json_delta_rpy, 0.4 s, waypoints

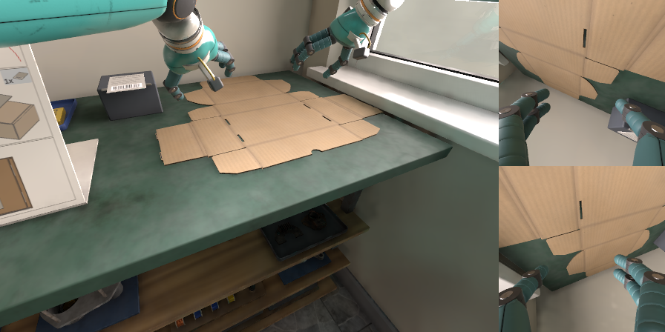R 647 -457 885, 58 25 -77, 4 94 34, 97, tips 0 -59 146, 12 55 147, -12 55 147. L 655 -168 890, 69 -31 -66, 5 92 -39, 97, tips 0 59 146, 12 -55 147, -12 -55 147. Base. Head -27 38. Camera 185 -39 1034, 70 -36 -62, -45 -89 0

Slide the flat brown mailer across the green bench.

{"right": {"position": {"x": 2.6, "y": -3.0, "z": -9.1}, "rotation": {"roll": -0.7, "pitch": -0.3, "yaw": 0.0}, "grip": 0.65, "thumb": {"thumb_x": 0.0, "thumb_y": 3.3, "thumb_z": -0.8}, "index": {"index_x": 0.0, "index_y": -3.4, "index_z": 0.1}, "middle": {"middle_x": 0.0, "middle_y": -3.4, "middle_z": 0.1}}, "left": {"position": {"x": 3.5, "y": -1.2, "z": -12.6}, "rotation": {"roll": -0.2, "pitch": -0.1, "yaw": 0.0}, "grip": 0.66, "thumb": {"thumb_x": 0.0, "thumb_y": -3.9, "thumb_z": -0.8}, "index": {"index_x": 0.0, "index_y": 3.3, "index_z": 0.2}, "middle": {"middle_x": 0.0, "middle_y": 3.3, "middle_z": 0.2}}, "base": {"forward": 0.0, "left": -0.1, "turn_left": 0.0}}
